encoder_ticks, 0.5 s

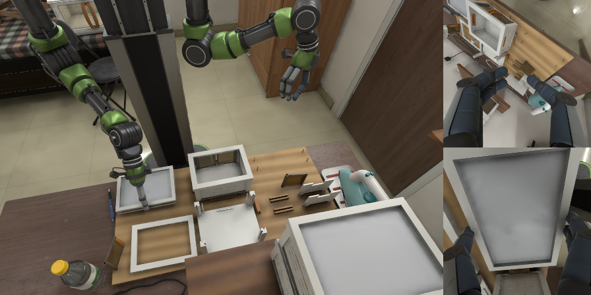R joints -33 -13 90 -28 -46 -132, 375 -71 56, -3 0 -100, -100 1 3, 126, tips 0 -80 142, 12 82 142, -12 82 142. L joints 64 -9 129 0 -103 -126, 284 466 313, 41 -35 -84, -28 83 -48, 32, tips 0 25 146, 12 -24 147, -12 -24 146. Torso joints 789. Base. Camera 830 126 842, -59 11 -80, 20 98 -1
1672,1896,3071,1728,1519,541,126,0,-80,142,12,82,142,-12,82,142,2772,1949,3519,2050,873,619,32,0,25,146,12,-24,147,-12,-24,146,789,0,0,2048

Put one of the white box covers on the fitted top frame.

1612,1916,3237,1759,1320,498,126,0,-67,147,12,71,146,-12,71,146,2772,1950,3518,2049,873,619,32,0,25,146,12,-24,146,-12,-24,146,789,0,0,2048
